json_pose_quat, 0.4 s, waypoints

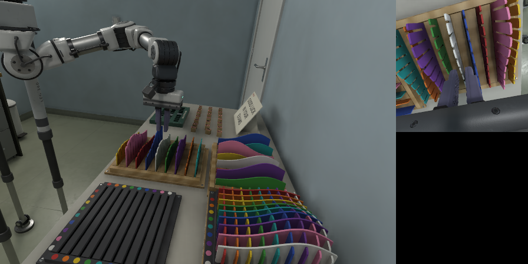R 742 -88 106, -1 1 -100, -100 3 1, 12. Base. Camera 885 -706 397, -4 90 -43, 99 9 10
{"arm": {"position": [0.742, -0.088, 0.106], "rotation": [0.002, 0.698, -0.716, -0.006], "gripper": 0.012}, "base": [0.000, 0.000, 0.000]}

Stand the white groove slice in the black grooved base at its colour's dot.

{"arm": {"position": [0.748, -0.083, 0.053], "rotation": [0.002, 0.701, -0.713, 0.000]}}
